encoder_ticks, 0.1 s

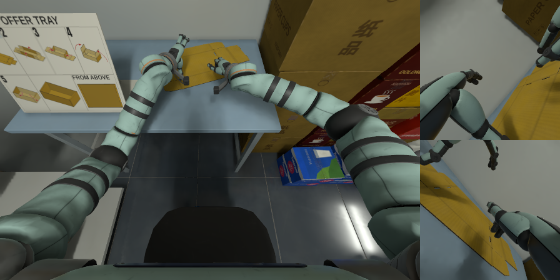R joints 76 38 -61 85 33 -59 79, 700 -42 854, 42 11 -90, 86 26 44, 0, tips 54 80 67, 19 68 88, 4 71 94. L joints 55 20 -16 87 22 -55 38, 730 101 904, 60 -14 -79, -76 19 -62, 81, tips 12 31 89, 18 -110 90, 3 -111 91. Torso joints 161. Base. Head 0 49. Camera 190 0 1254, 46 0 -89, 0 -100 0
2914,2476,1354,3014,2428,1381,2945,0,54,80,67,19,68,88,4,71,94,2677,2278,1861,3035,2294,1425,2481,81,12,31,89,18,-110,90,3,-111,91,161,0,0,2048,2049,2602

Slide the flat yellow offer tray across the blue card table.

2948,2407,1321,2827,2427,1510,2880,0,54,80,67,19,68,88,4,71,94,2734,2282,1840,2870,2303,1536,2439,81,13,31,89,18,-110,89,3,-111,91,162,0,0,2048,2049,2602
